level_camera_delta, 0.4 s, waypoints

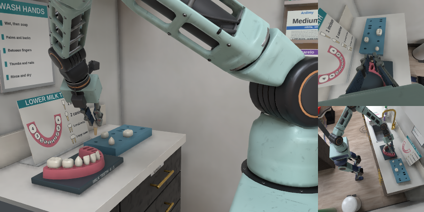R -208 229 874, 5 76 64, 100 1 -10, 14. Base. Camera 1232, 0 21 98, 100 1 0

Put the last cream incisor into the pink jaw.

R523515424500477499494 B500500500
